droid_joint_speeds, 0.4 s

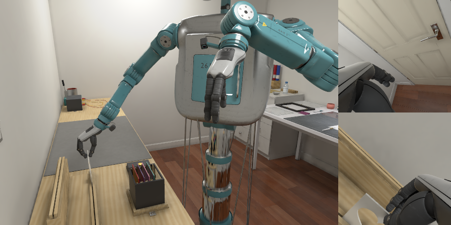R joints -24 52 -6 95 2 -48 82, 301 -530 147, 4 -4 -100, 69 -72 5, 5, tips 15 38 125, 21 58 126, 4 57 126. L joints 67 24 -55 101 38 -99 55, 526 108 489, 0 0 -100, -100 0 0, 96, tips 15 12 123, 21 -106 124, 4 -106 125. Torso joints 560. Base. Camera 1050 232 635, -87 -41 -28, -42 91 -1

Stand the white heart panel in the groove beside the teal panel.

[0.04, -0.03, -0.02, -0.04, -0.02, 0.00, 0.00, 1.00, 0.002, 0.018, -0.006, -0.002, -0.011, -0.004, 0.000, -0.008, -0.003, 0.00, 0.00, 0.00, 0.00, 0.00, 0.00, 0.00, 0.00, 0.000, 0.000, 0.000, 0.000, 0.000, 0.000, 0.000, 0.000, 0.000, 0.000, 0.000, 0.000, 0.000]
